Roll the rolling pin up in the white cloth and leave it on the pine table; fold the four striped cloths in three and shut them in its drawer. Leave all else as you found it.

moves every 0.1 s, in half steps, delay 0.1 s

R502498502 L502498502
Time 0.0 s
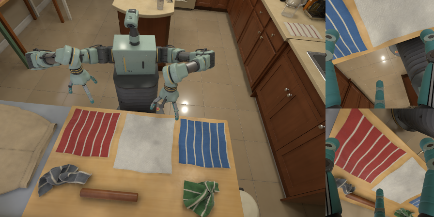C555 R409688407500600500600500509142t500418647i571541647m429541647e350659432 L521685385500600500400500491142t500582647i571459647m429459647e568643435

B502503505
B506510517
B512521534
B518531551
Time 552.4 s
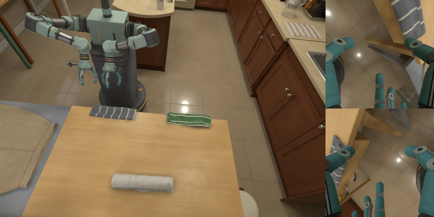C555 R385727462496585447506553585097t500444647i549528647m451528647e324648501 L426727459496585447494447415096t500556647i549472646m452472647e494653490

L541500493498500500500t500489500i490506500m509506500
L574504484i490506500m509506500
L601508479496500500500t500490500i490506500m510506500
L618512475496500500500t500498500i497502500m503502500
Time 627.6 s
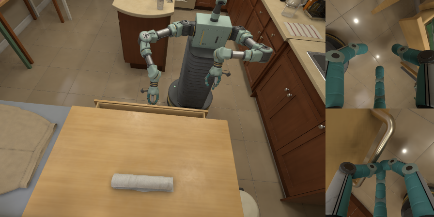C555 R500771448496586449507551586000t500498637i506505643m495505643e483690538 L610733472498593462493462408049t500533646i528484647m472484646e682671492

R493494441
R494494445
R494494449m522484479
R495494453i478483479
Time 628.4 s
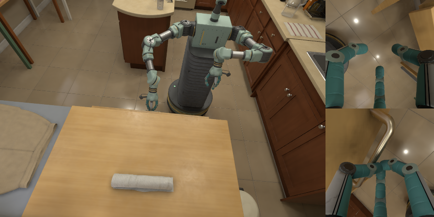C555 R499771435497586449507551586000t500498637i506505643m495505643e491693528 L610733472498593462493462408049t500533646i528484647m472484646e682671492

R496496465i477485480
R495496469m523485480
R495496471
R495496473
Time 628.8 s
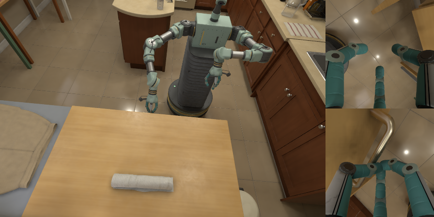C555 R499771431497586449507551586000t500498637i505505643m495505643e494694525 L610733472498593462493462408049t500533646i528484647m472484646e682671492

R496496477m523484479
R496496481i477484480
hold
Rm522484479
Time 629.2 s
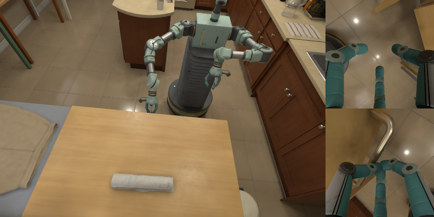C555 R499771428497586449507551586000t500498637i505505643m495505643e495695524 L610733472498593463493462408049t500533646i528484647m472484646e682671492

Rm522483479
Ri478483479
hold
Rm523484479
Ri477484480
Rm523484480
hold
Ri477485480m523485480
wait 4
Ri477484480m523484480
hold
hold
Rm522484479
Rm522483479
Ri478483479
hold
Ri477484479m523484479
Ri477484480
Rm523484480
Ri477485480
Rm523485480
hold
hold
R497496492m523484480
Ri477484480
R497496488
R496496485m522484479
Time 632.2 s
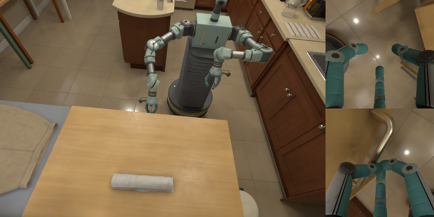C555 R499771428497586449507551586000t500498637i505505643m495505643e496695524 L610733472498593463493462408049t500533646i528484647m472484646e682671492

R496496483
R496496485m522483479
R496496485i478483479
hold
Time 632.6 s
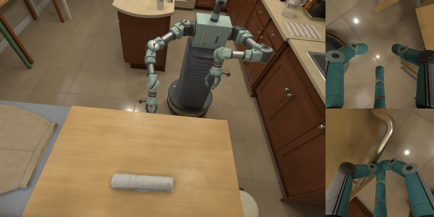C555 R499771426497586449507551586000t500499637i505505643m495505643e497695522 L611733472497593462493462408049t500533646i528484647m472484646e682671492

hold
hold
Rm522484480
hold
Rm522483479
Ri478482479
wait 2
R497494492
R496494496m522482479
R497494506
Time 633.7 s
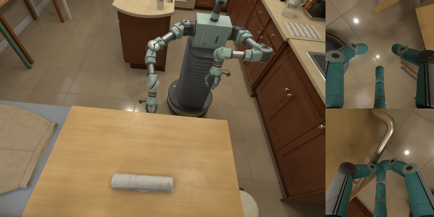C555 R499771426497586449507551586000t500499637i506505643m495506643e497695522 L611733472497593462493462408049t500533646i528484647m472484646e682672492

R498492516
R501488526m522483479
R504486537t500509493i481485483m520486483
R507484543t500505497i487490491m513491491
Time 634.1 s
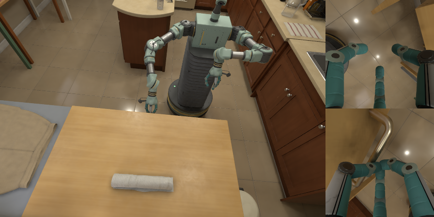C555 R498770428496586449506551586000t500496638i506503642m495503643e494694525 L610733471498593463493463408049t500533646i528484647m472484646e682671492

R507480547t500481505i512505505m488506505 Lt500501500
R511474546t500472505i524513505m476514505 Lt500509500i508495499m492495500
R517466544t500468504i530518504m469518504 L504496502t500518500i515491499m485491500
R527454545502500500500t500470502i529518502m470517502e481462526 L506496501t500523500i521488500m479488500
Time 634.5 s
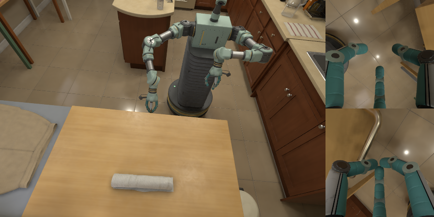C555 R499767435496586449507551585029t500475643i519509647m482510647e489690531 L610733472498593462493462408058t500538647i532482647m468482647e682671492

R539438545504500500500t500474501i525515500m475515500 L510494501m484491500
R551422546t500477501i521513499m479512499 L512492501
R561414545504500500500t500491501i508505499m492505499 L514492502t500501500i501499500m499499500
R565412546504500498500t500496501i504503499m496503499 L512490501t500507500i506496500m494496500
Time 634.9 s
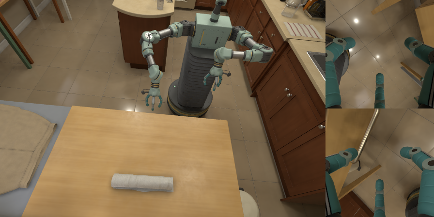C555 R504760441496586450506550586091t500446645i546525648m454526648e486684534 L611732472498593463493463408097t500557647i549472647m451472647e683671492

R568418544504500498500t500492501i507505499m492505499 L512492501t500515500i513492500m487492500
R570424544506500499500t500485501i515509500m485509500 L512490501t500523500i520489500m480489500
R570430544t500477501i520512500m480512500 L514492502i517491499m483491499
R573434544506500501500i516510500m484509500 L514490502
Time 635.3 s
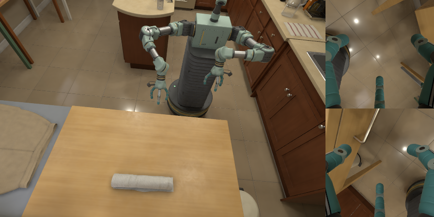C555 R514747448497587451507549587113t500435646i556532647m444532647e485677537 L613731472498593463493463408126t500572647i561464648m439464647e684670493

R575436545506500501500t500491500i509505499 L514490502t500504500
R580438543506500501500t500497500e519452490 L514490502m499499500
R584440544506500499500t500499500e524454485 L514490500t500501500
R578448539t500501500i499500500m501499500e526456483 L514490500
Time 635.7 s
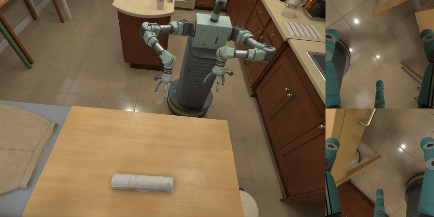C555 R525738454496589454507546588142t500418647i572541647m428542647e487670538 L615730472498593463493462408142t500583647i571459646m429459646e686670493

R567458532t500501500 L512492499
R548470523502498500500 L510494501
hold
L504496502
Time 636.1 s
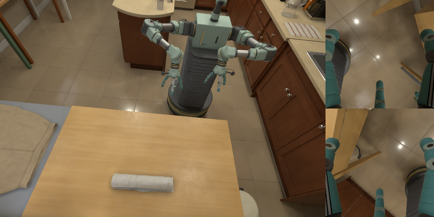C555 R536731460497590456507544589142t500418647i571541647m429541647e490664536 L617729471498593463493462408142t500582647i571459646m429459646e688669494

hold
hold
hold
hold
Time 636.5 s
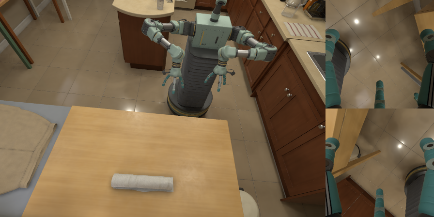C555 R537730460497590456506544590142t500418647i571541647m429541647e490663536 L617729471498593463493463408142t500582647i571459646m429459646e688669494

hold
hold
hold
hold
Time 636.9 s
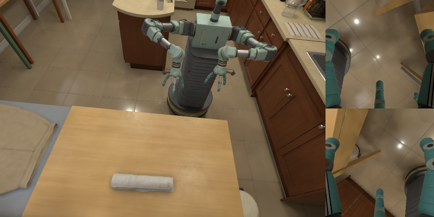C555 R537730460497590456506544590142t500418647i571541647m429541647e490663536 L617729471498593463493462408142t500582647i571459646m429459646e688669494

hold
hold
hold
hold
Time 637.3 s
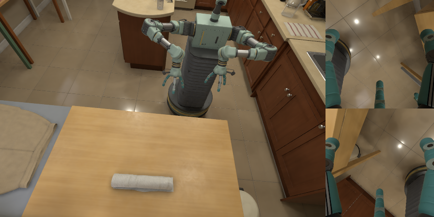C555 R537730460497590456506544590142t500418647i571541647m429541647e490663536 L617729471498593463493462408142t500582647i571459646m429459646e688669494

done
